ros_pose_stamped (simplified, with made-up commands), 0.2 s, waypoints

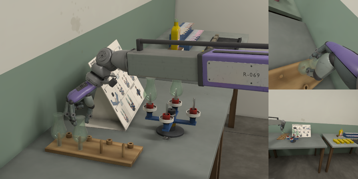R 807 -105 125, 0 0 -100, 76 65 0, 28, tips 15 22 122, 24 65 123, 7 66 124, -8 31 76, -17 31 67. Base. Camera 220 1140 720, 28 -90 -33, -95 -31 2
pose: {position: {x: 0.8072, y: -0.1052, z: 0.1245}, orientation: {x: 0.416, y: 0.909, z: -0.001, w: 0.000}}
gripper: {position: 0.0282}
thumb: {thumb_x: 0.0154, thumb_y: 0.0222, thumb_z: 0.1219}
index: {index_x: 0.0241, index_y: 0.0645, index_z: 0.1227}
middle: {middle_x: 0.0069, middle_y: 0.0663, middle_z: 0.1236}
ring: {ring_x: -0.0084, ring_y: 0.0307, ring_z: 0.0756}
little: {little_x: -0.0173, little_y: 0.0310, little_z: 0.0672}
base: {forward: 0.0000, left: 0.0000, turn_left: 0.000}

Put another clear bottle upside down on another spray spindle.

pose: {position: {x: 0.8069, y: -0.1052, z: 0.1287}, orientation: {x: 0.416, y: 0.909, z: -0.002, w: 0.000}}
gripper: {position: 0.0134}
thumb: {thumb_x: 0.0166, thumb_y: 0.0358, thumb_z: 0.1186}
index: {index_x: 0.0228, index_y: 0.0592, index_z: 0.1217}
middle: {middle_x: 0.0058, middle_y: 0.0565, middle_z: 0.1204}
ring: {ring_x: -0.0084, ring_y: 0.0297, ring_z: 0.0716}
little: {little_x: -0.0159, little_y: 0.0305, little_z: 0.0633}
